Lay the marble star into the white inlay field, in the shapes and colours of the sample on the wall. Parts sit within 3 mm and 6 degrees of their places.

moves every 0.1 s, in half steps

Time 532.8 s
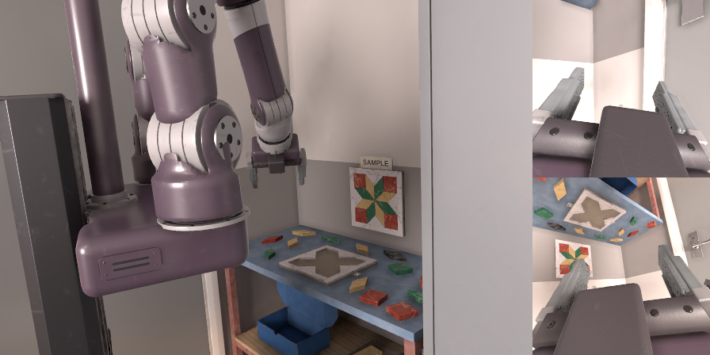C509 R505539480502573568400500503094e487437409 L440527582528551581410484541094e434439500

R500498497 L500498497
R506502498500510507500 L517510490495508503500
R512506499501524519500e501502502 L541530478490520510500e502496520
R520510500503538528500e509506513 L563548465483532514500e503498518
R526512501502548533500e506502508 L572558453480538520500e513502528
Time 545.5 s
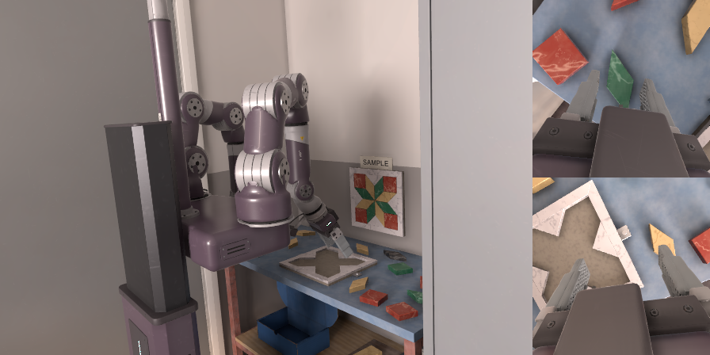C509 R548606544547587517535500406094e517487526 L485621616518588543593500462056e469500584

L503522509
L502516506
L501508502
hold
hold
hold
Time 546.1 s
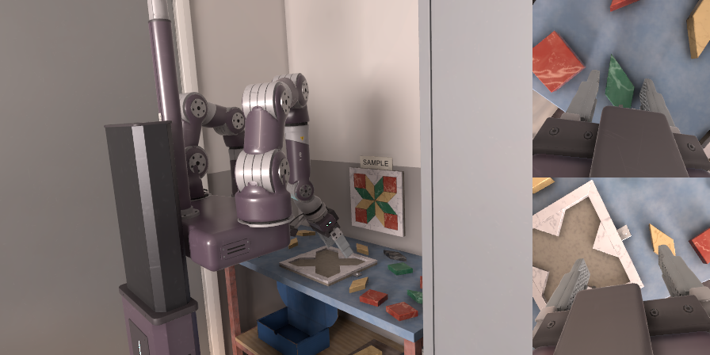C509 R549606544547587517535500406094e517487526 L486624617518588543593500462056e470504586

L499498498500500500460
L499498498500500500460
L499498498500500500460
L499498498500500500490
R500500496500500500478 L499494498500500500490
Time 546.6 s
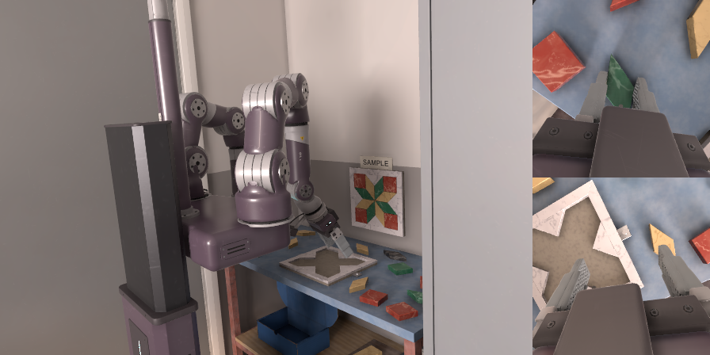C509 R549606544547587517535500406094e517487526 L486624617518588543593500462037e470504586

R506504481 L499474498500500500490
R513508465 L502454495
R520510450 L517448483500496500500
R525510440501502502500 L536454465500494500500
R530510436 L556464450500492500500
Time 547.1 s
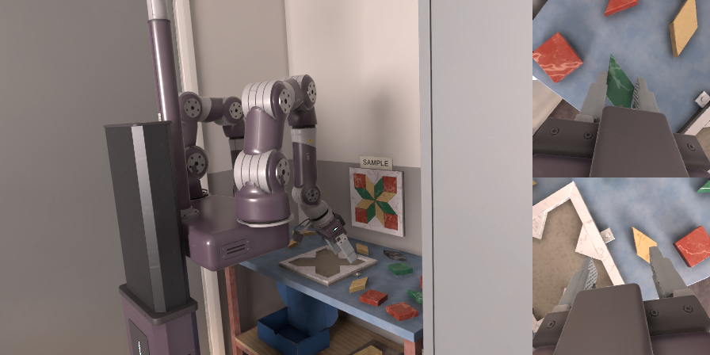C509 R552608537546587517535500406072e523488521 L488615615517589543593500464037e471495581

R529508434 L570472440500492500500
R529508434498500501500 L574482434500492500500
R527508435 L575490432500494500500
R528508436498502501500 L575494432499494498500
R527506435 L576496434499492498500
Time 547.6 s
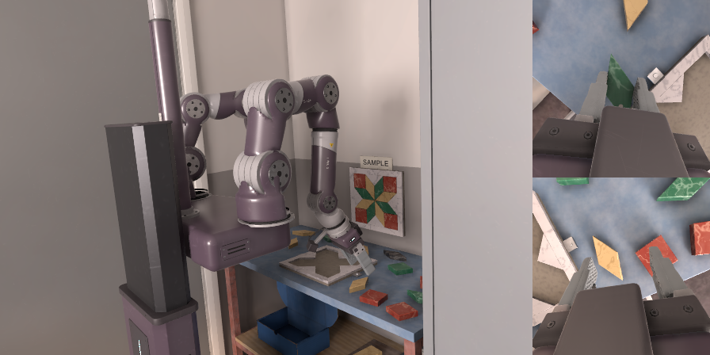C509 R560611518545588517535500406072e534490509 L509610597513588545596500471037e487491567

R527506435 L574498434499492498500
R527506435498500501500 L573500433500494500500
R528508436 L575500432500494500500
R528508436498502501500 L576502434499492498500
R526508437 L576502434499492498500
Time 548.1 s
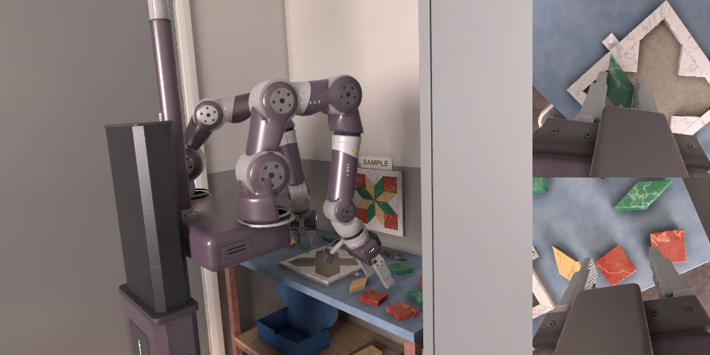C509 R568613502544588516534500406072e544492493 L529610579510588546598500478037e501494552

R526506437498502501500 L572504435499492498500
R523508440 L568506441499494498500
R521510447 L560510448499494498500
R514522463 L543528461497494499500
R509534478498502501500 L525544476498494501500
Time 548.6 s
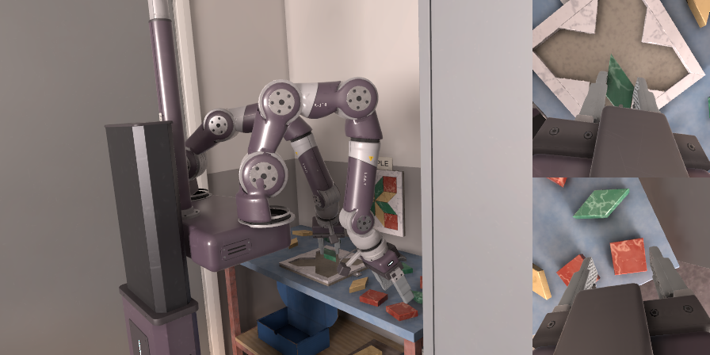C509 R574616488543589516534500406072e549496479 L544612565508589546599500484037e509502542

R503526490 L512534491
hold
R496496500500500500500
R496496500 L494498500
hold
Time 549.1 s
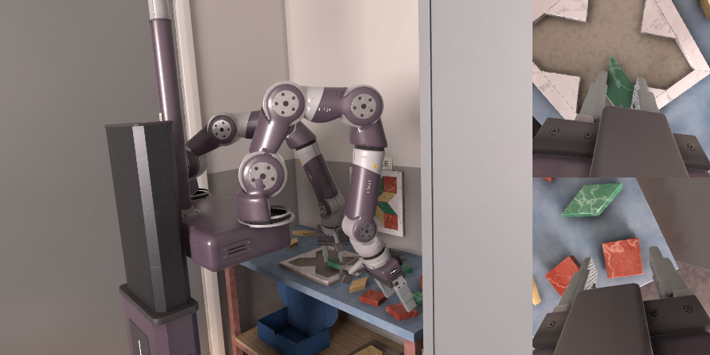C509 R574620486543589515533500406072e551499478 L547618563506589545599500486037e511506541

hold
hold
R497498503
L497496503
hold
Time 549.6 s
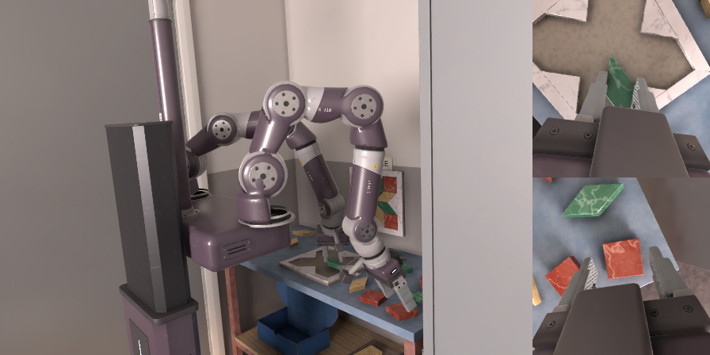C509 R574620487543589515533500406072e551499478 L547618563506589545599500486037e511506541

R498496501
hold
hold
R503506501500502500500 L496502500501498497500
R505514502500504500500 L496506500
